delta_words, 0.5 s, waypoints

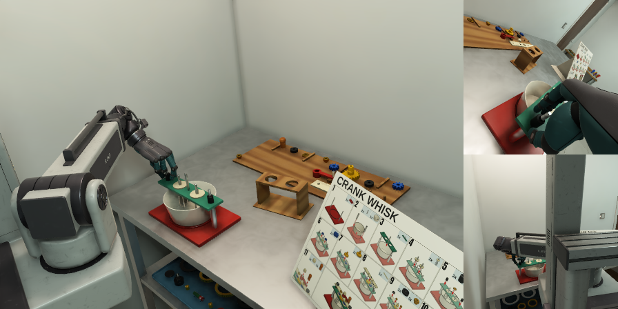R -289 719 1265, 11 99 -5, 88 -12 -47, 27, tips 15 27 122, 24 68 124, 6 69 123, -8 29 70, -17 31 61. Base. Camera 1701, -5 47 88, 99 11 0

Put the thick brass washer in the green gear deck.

R up 11 open 1t500499500i500501500m500500500r500502507l500501507
